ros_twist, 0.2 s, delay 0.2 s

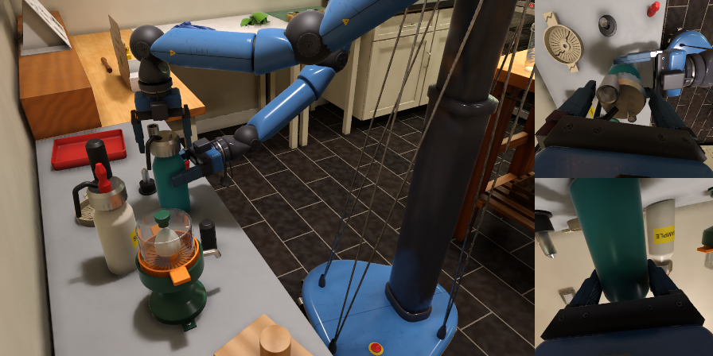R 645 -26 112, 94 31 -9, -32 95 0, 75. L 642 -26 191, 0 0 -100, -100 2 0, 94. Base. Camera 635 835 640, -22 -80 -55, -96 27 -1

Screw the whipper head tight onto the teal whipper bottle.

right_twist: {linear: {x: 0.000, y: 0.000, z: 0.000}, angular: {x: 0.00, y: 0.00, z: 0.00}}
right_gripper: {position: 0.065}
left_twist: {linear: {x: 0.002, y: 0.000, z: -0.002}, angular: {x: 0.00, y: 0.00, z: -0.02}}
left_gripper: {position: 0.038}
cmd_vel: {linear: {x: 0.000, y: 0.000}, angular: {z: 0.00}}
